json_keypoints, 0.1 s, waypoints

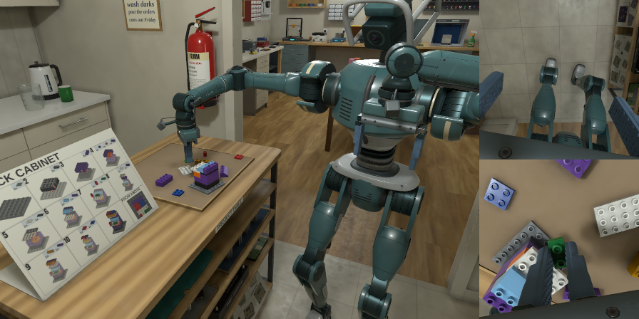R 397 -523 106, 0 0 -100, -47 -88 0, 15. L 393 140 302, 0 0 -100, 0 -100 0, 110. Base. Camera 1107 321 613, -69 -58 -43, -64 77 -1
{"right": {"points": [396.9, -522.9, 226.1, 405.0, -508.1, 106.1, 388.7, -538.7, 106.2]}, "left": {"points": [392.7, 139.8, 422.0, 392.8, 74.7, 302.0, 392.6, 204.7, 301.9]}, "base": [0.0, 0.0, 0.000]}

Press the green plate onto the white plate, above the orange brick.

{"right": {"points": [397.5, -510.7, 241.4, 400.0, -501.7, 121.3, 395.0, -521.1, 121.4]}, "left": {"points": [392.8, 139.9, 421.9, 393.0, 74.8, 301.9, 392.8, 204.8, 301.8]}, "base": [0.2, -0.1, 0.000]}
